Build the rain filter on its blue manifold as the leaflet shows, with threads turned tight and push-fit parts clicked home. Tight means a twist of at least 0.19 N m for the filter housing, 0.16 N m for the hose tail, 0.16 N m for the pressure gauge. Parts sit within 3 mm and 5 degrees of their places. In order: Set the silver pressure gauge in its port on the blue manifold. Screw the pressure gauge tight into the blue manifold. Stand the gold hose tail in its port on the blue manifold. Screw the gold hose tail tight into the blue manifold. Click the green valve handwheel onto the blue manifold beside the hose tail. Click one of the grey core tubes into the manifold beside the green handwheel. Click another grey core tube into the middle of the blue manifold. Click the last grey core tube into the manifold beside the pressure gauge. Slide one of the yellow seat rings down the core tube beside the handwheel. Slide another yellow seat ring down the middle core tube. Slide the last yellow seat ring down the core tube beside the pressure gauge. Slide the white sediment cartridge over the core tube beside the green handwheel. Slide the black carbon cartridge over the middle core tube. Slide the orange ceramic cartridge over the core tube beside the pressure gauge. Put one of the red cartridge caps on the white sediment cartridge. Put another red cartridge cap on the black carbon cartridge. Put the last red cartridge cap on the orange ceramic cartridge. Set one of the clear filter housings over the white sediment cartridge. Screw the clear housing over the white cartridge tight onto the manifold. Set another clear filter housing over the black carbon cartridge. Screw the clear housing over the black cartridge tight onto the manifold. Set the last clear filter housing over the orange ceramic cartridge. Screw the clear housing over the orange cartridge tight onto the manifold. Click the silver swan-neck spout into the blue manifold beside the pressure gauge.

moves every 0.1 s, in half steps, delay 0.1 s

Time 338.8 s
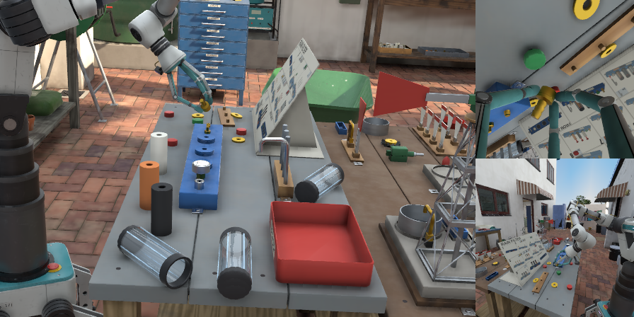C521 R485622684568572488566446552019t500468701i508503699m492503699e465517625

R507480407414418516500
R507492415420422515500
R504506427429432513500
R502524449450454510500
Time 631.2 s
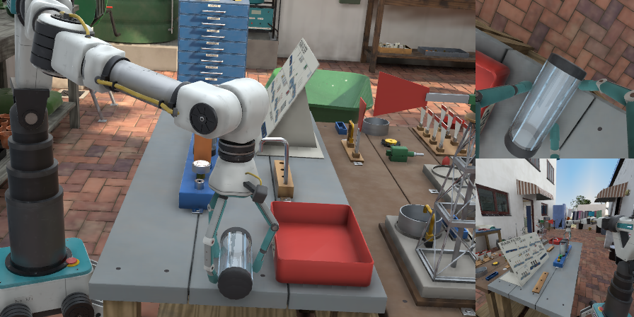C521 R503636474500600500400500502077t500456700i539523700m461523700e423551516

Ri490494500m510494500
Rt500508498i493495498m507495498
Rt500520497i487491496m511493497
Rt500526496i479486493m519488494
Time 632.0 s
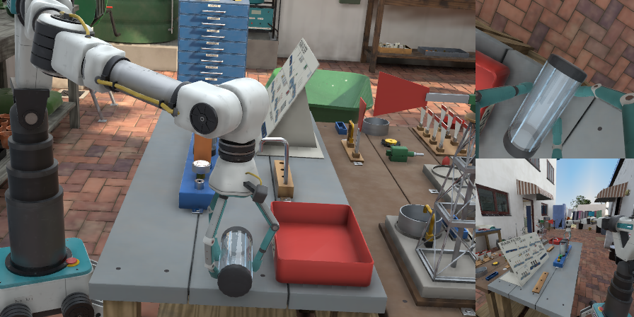C521 R503635475500600500400500503062t500457699i528521698m473521698e422551516

R489446551521540505500i485482496m516482495
R488440571531560510500
R487440583537572516500
R488438590538576520500m514482495
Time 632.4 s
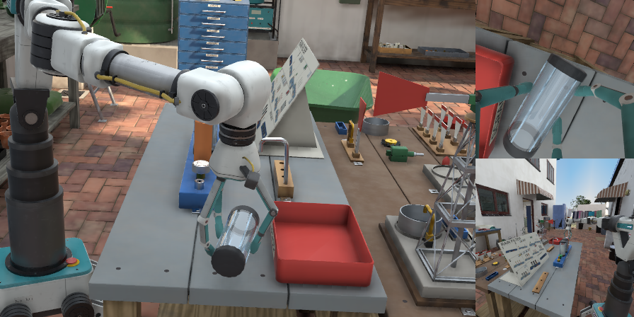C521 R502627484497599514404494528062t500457699i529521699m473520698e422550516

R487440592537576524500
R487440594538574528500
R485442593537572532500
R485442591538572537500i486482495m514481495e519508505
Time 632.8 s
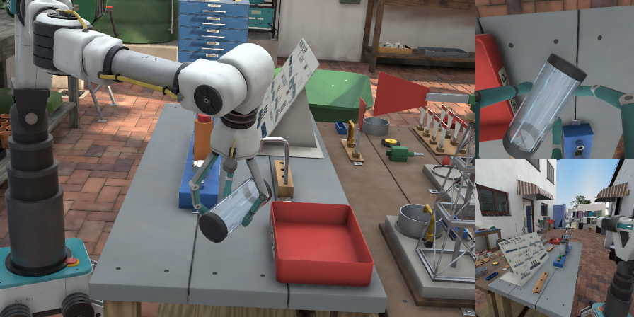C521 R500618500494593535425472561062t500457699i528521699m472520698e423550516

R485444591535570540500e517510504
R485444591536568544500e515510506
R485442593535566548500e511508505
R485444593534564552500i487482496m513481496
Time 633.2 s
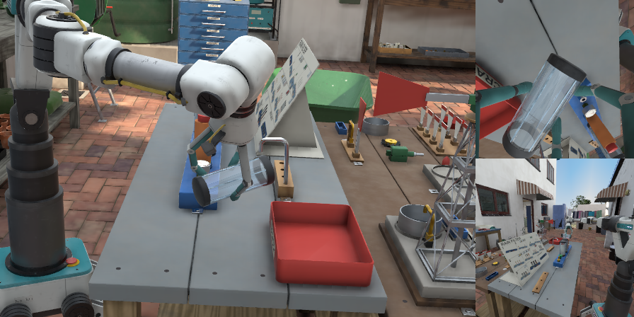C521 R498609515491583555461446575062t500456699i528520699m472520698e422551516

R485444593533560556500
R487444594532558560500
R485446593534554562500
R485446593533552566500
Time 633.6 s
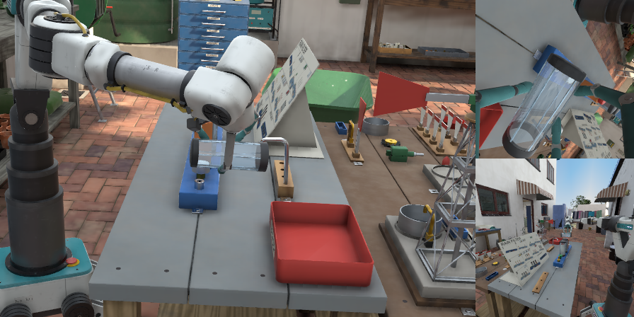C521 R496599531488568572505428569062t500456699i528520699m472519699e421551515

R485446593532548568500
R485446593531544572500i489482496m512481495
R486446596531540572500e489508495
R484448595530536576500
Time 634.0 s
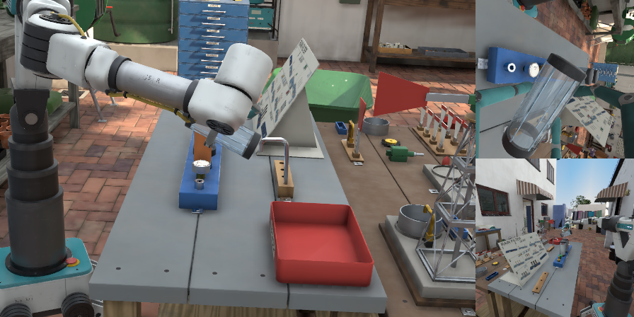C521 R494590546486550585548428550062t500456699i528520699m472519699e418551514

R484448595530534576500
R484448595532528578500
R486448596531526580500
R486448596531520582500t500526495i490482496m512481495
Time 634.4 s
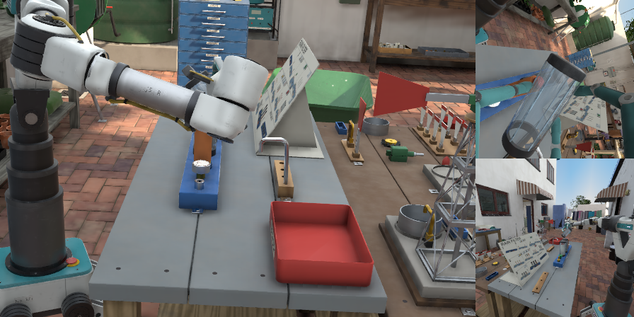C521 R492581562485529595581449529062t500456699i528520699m472519699e414552513

R486448597528516584500
R485458593527510579500
R485472583525508572500e498500500
R488496563521504557500i491482496m511481495e502504500
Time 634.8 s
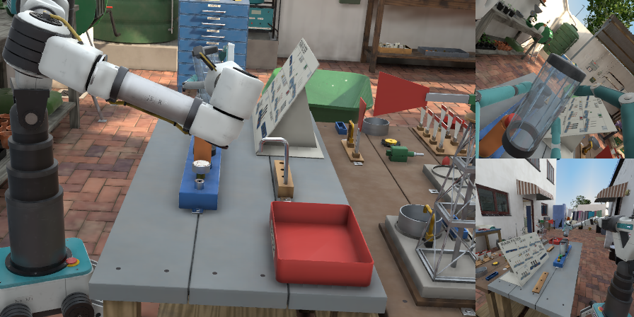C521 R491573577484507598597486517062t500456699i529520699m472519699e412550513

R492516539
R495526521
hold
Ri492482497m510480496
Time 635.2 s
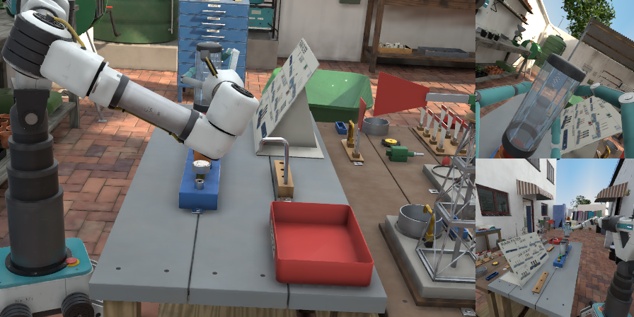C521 R490576582484499599599500516062t500456699i529520699m472519699e413551513

hold
hold
R493498504499500498500
R490500506497500497500
R490504506
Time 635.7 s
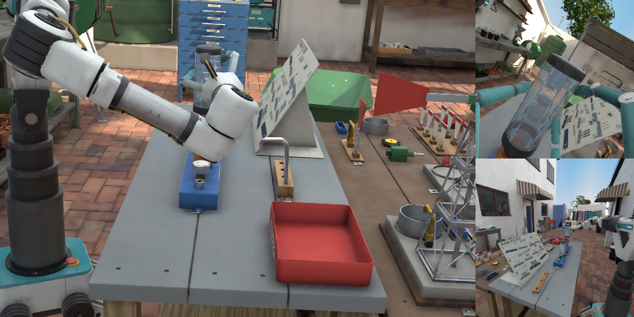C521 R490576582484499599599499516062t500456699i529519699m471518699e412551513

R493508504497500497500
R495512503
R498516501
R498530501
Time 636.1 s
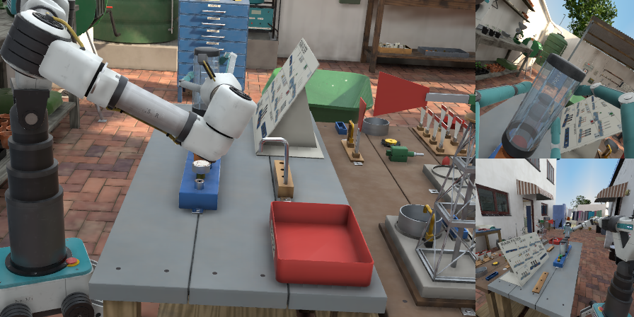C521 R489578582484501599599498516062t500456699i529519699m471518699e412551513

R498546501i493481497m510481496
R498568501
R496584501
R496596501
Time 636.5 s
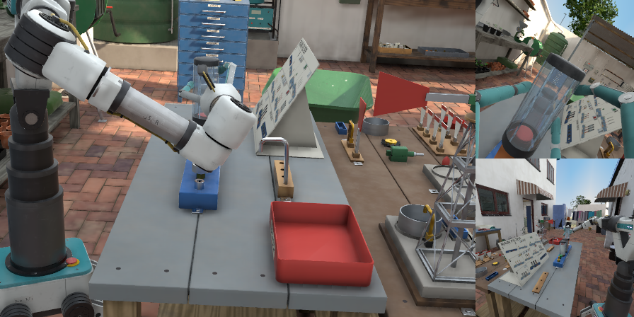C521 R489586582484501599599498516063t500455699i530519699m472518699e416551514

R496600501
R495596503
R497584503
R497564503
